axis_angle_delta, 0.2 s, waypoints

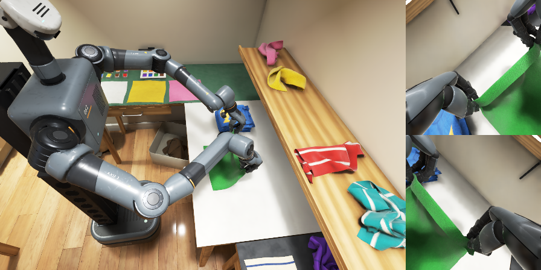R 704 -151 957, -16 0 -99, 97 19 -16, 0, tips 14 36 124, 24 51 125, 6 54 126, -13 48 121. L 705 64 955, -16 0 -99, -97 20 16, 0, tips 15 -39 124, 24 -56 123, 6 -56 126, -13 -50 121. Base. Camera 413 -574 1721, 13 63 -77, 99 -14 5

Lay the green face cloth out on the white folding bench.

right position: 1.5 0.0 -1.2; rotation: 0.06 -0.81 -0.58 0.1; gripper: 0.0; thumb: 0.8 4.1 -2.1; index: -0.2 -2.4 -1.2; middle: 0.0 -1.5 -0.8; ring: 0.0 0.0 0.0
left position: 1.5 0.1 -1.1; rotation: 0.00 0.72 0.70 0.7; gripper: 0.0; thumb: 0.7 -3.7 -2.0; index: -0.1 1.7 -0.8; middle: 0.0 1.6 -0.8; ring: 0.0 0.0 0.0
base: 0.0 0.0 0.0
